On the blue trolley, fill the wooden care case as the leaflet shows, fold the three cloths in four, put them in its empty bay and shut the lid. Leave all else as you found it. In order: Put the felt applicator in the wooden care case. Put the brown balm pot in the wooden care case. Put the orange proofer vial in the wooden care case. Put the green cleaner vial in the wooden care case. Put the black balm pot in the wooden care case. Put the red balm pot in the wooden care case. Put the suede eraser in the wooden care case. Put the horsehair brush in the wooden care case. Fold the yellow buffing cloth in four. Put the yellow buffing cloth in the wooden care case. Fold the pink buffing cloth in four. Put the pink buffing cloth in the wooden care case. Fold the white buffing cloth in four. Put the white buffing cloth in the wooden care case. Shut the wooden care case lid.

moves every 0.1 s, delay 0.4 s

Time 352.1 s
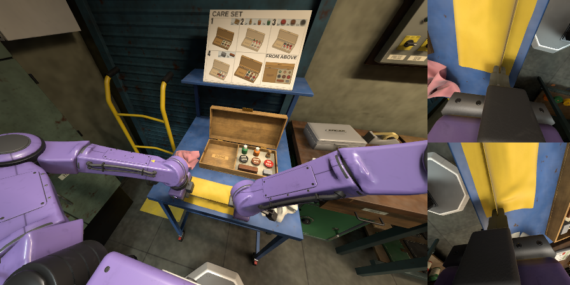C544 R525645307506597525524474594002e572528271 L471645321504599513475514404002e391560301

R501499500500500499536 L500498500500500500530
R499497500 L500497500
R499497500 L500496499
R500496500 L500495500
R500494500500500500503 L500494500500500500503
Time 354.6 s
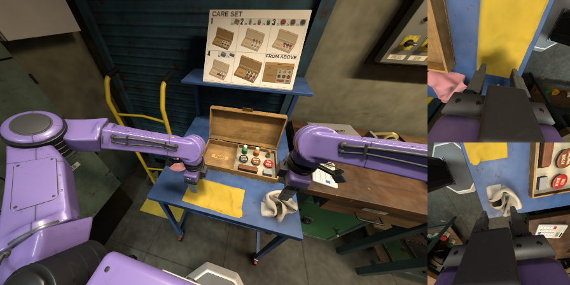C544 R557610308500600500526500597050e608529246 L482635327500600500474500403055e405552309

L501511500
L502520499
L502525499
L502526499
L502522500
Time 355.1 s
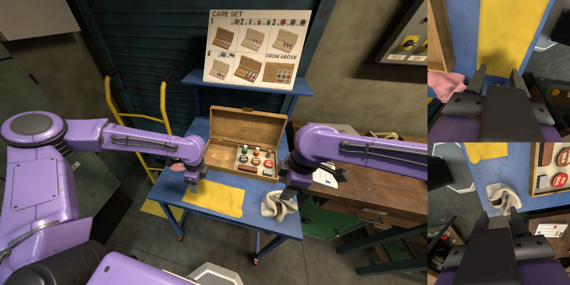C544 R557610308500600500526500597050e608529246 L482636327500600500474500403055e406552309

L501516500
L500511499
L496506500e497507500
L491503502
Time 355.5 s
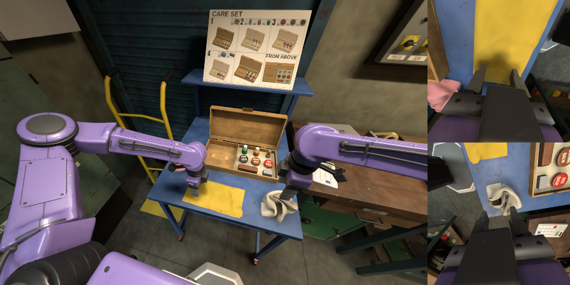C544 R557610308500600500526500597050e608529246 L483644327500600500474500403055e408555312

L484501504500500500497
L477501505500500500496
L473501506
L472501507500500500503
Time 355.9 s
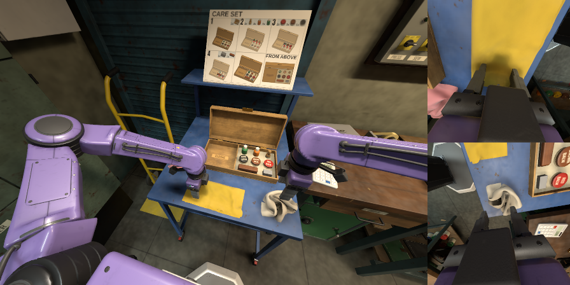C544 R557610308500600500526500597050e607529246 L482647327500600500474500403055e407556312

L472501507
L472501507
L472501507e477510483
L472501506e478512483
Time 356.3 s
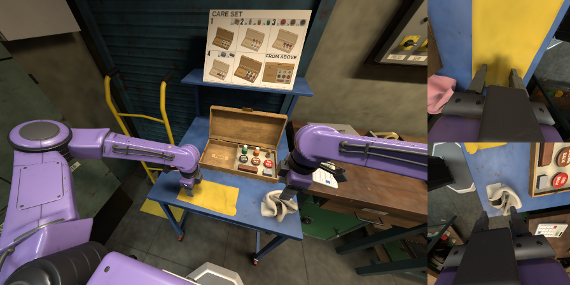C544 R557610308500600500526500597050e608529246 L474647329500600500474500403054e400558308

L472501506
L472501507
L472501507
L472501507
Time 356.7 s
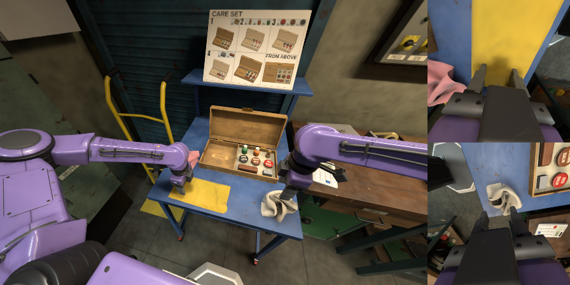C544 R557610308500600500526500597050e608529246 L465647331501600500474500403054e392561302

L472501507
L472501507
L471501507
L471501506
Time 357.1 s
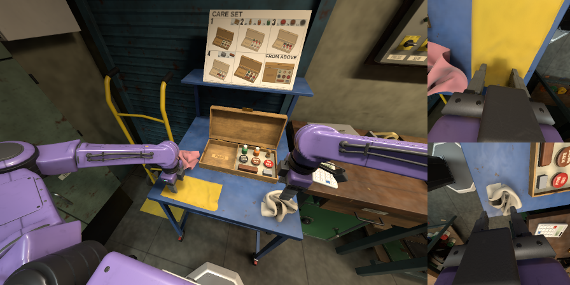C544 R557610308500600500526500597050e608529246 L456647334501600500474500403054e386564296

L472501506
L473501506
L477501506
L482501504
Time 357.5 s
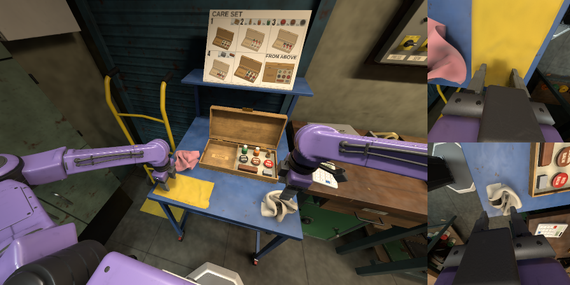C544 R557610308500600500526500597050e608529246 L447647336501600500474500403054e381568290

L489501503
hold
hold
hold
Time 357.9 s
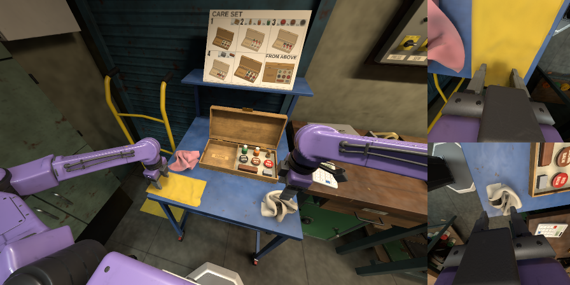C544 R557610308500600500526500597050e608529246 L439647338501600500474500403054e377572285

hold
hold
L498495500
L497488500
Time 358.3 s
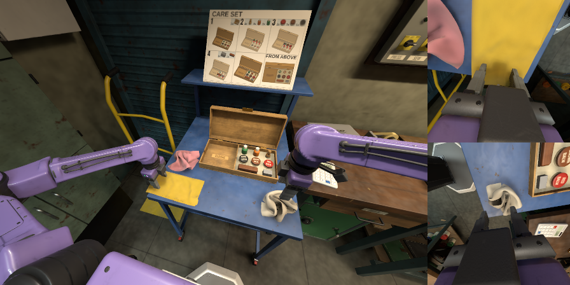C544 R557610308500600500526500597050e608529246 L438647338500600500474500403054e377572284

L495483501497497498500
L493483501494495496500
L491487501490491493500
L491492501488490491500
L490495501486488490500
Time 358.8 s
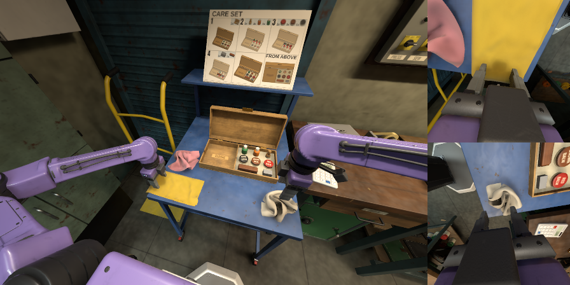C544 R557610308500600500526500597050e608529246 L437645338500600500474500403054e376573282

L490496501485488490500
L490497500485487490500
L490497500485487490500
L490497501486487490500
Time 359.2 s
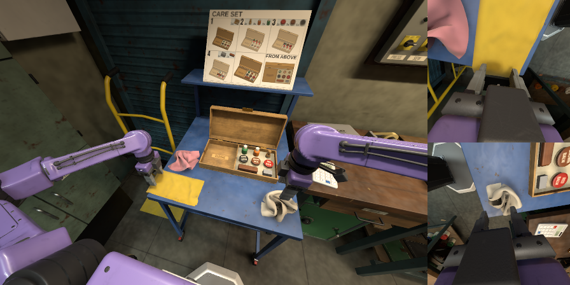C544 R557610308500600500526500597050e608529246 L434641338509599489483491402054e376573281

L490496501486488490500
L491496502485488490500
L491496502485488490500
L491496502485488490500
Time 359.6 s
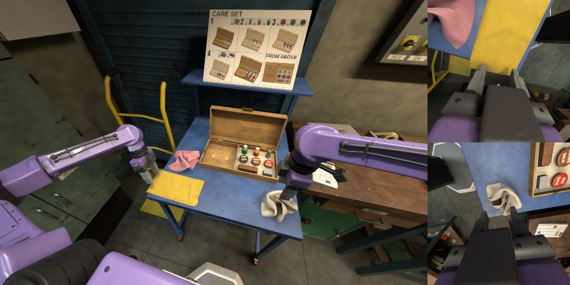C544 R557610308500600500526500597050e608529246 L431639339523594475496475403054e376573282

L490496502486487490500
L490496502486487490500
L490496502485487490500
L491496503485488490500
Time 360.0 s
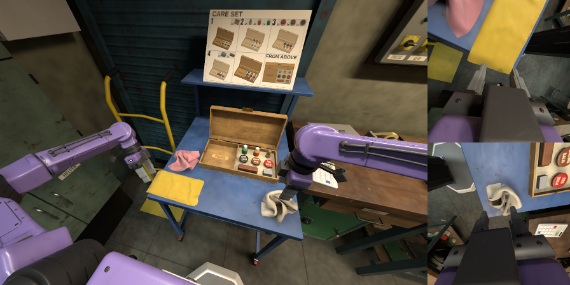C544 R557610308500600500526500597050e608529246 L428638339538585463506458409054e377572283

L492497503485488490497
L494498503485488491500
L495500502485488491500
L497503502484488491500
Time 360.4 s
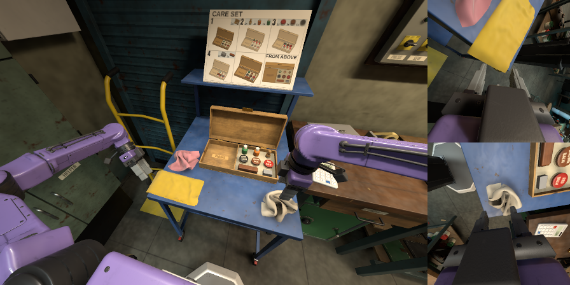C544 R557610308500600500526500597050e608529246 L425637340554572457513443419054e378572286

L499505502484488491500
L500506502484489491500
L500506502484489492500
L500506502484489492500
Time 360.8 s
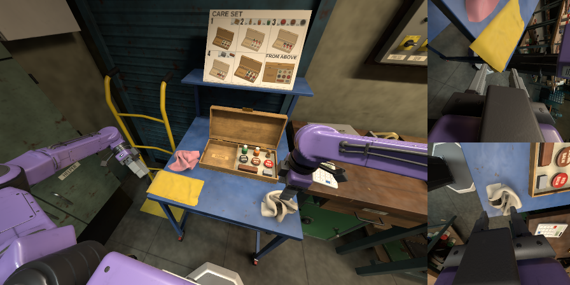C544 R557610308500600500526500597050e608529246 L422636341567558454516428433051e381571290

L500506502484488492500
R500500500 L500506503483488491500
L500506503483488491500
L500506504484489491500
